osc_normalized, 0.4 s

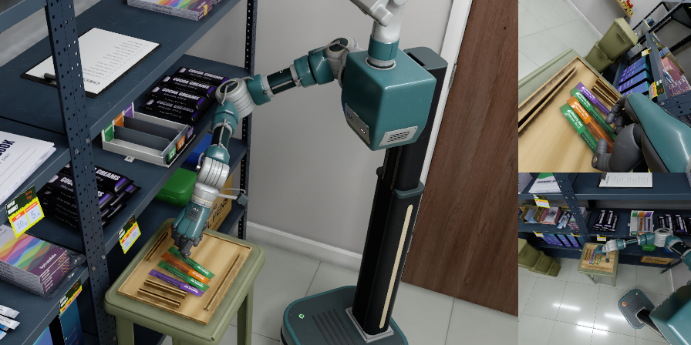R 600 65 273, 11 -6 -99, 71 70 4, 14, tips 17 26 106, 17 68 108, 6 43 74, -10 40 66, -22 39 59. Base. Camera 971 1301 1536, -33 -72 -61, -93 38 5

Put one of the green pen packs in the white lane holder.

[-0.126, 0.200, -0.190, 0.026, 0.029, -0.081, 0.73, 0.000, -0.009, 0.007, 0.000, 0.007, 0.006, 0.000, 0.000, 0.000, 0.001, -0.002, 0.006, 0.000, 0.000, 0.006, 0.000, 0.000, 0.000]
